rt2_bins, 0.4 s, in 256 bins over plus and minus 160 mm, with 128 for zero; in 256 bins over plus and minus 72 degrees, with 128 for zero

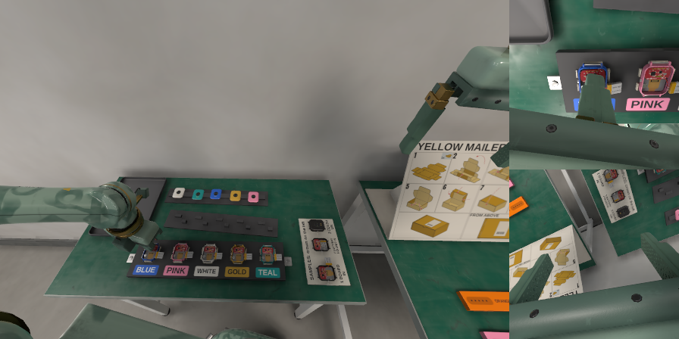R 410 -212 399, 0 0 -100, 0 100 0, 110. L 287 346 45, -1 1 -100, -4 -100 -1, 0. Base. Camera 147 18 584, 66 15 -74, 22 -98 0

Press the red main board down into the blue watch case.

0 128 128 128 128 128 128 0 128 129 121 127 127 146 255 128 128 128
